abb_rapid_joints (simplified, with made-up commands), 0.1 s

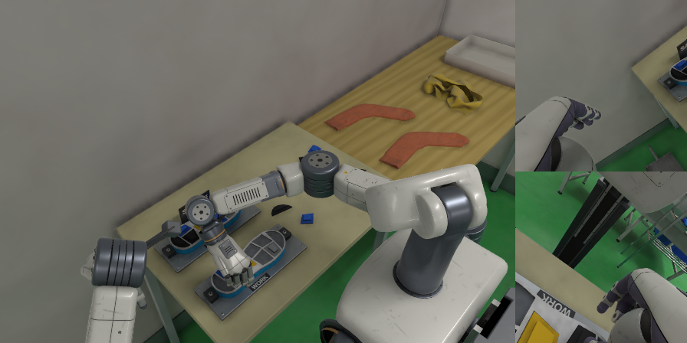R joints 84 -4 -91 64 123 -102 -109, 429 90 68, -6 0 -100, -100 0 6, 19, tips 14 23 124, 15 70 125, 7 44 74, -10 40 66, -22 39 60. L joints 98 78 -59 119 86 -95 40, 452 350 312, 0 0 -100, -100 0 0, 96, tips 15 12 123, 21 -106 124, 4 -106 125, -13 -107 122, -28 -104 102. Torso joints 657. Camera -57 443 1010, 55 -48 -68, -69 -73 -4
T_ROB_R: MoveAbsJ [84.5,-3.7,-91.1,64.0,123.4,-101.7,-109.0], v10, fine, tool0;
T_ROB_R: g_MoveTo 19.3;
T_ROB_R: Set_thumb [14.4,22.8,124.0];
T_ROB_R: Set_index [14.8,70.4,125.1];
T_ROB_R: Set_middle [6.6,43.8,74.1];
T_ROB_R: Set_ring [-9.7,40.1,65.9];
T_ROB_R: Set_little [-21.5,39.1,60.0];
T_ROB_L: MoveAbsJ [98.3,77.6,-59.3,119.2,86.0,-95.2,39.9], v10, fine, tool0;
T_ROB_L: g_MoveTo 96.0;
T_ROB_L: Set_thumb [15.1,12.0,123.1];
T_ROB_L: Set_index [21.1,-105.7,124.2];
T_ROB_L: Set_middle [4.0,-106.2,125.3];
T_ROB_L: Set_ring [-12.5,-106.9,121.6];
T_ROB_L: Set_little [-28.1,-104.4,102.2];
Set_torso [657.1];

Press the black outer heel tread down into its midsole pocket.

T_ROB_R: MoveAbsJ [83.8,-3.9,-91.3,63.4,122.7,-101.4,-109.5], v50, fine, tool0;
T_ROB_R: g_MoveTo 19.2;
T_ROB_R: Set_thumb [14.5,22.7,124.0];
T_ROB_R: Set_index [14.7,70.0,125.1];
T_ROB_R: Set_middle [6.6,43.9,74.4];
T_ROB_R: Set_ring [-9.8,40.1,65.8];
T_ROB_R: Set_little [-21.4,39.1,60.1];
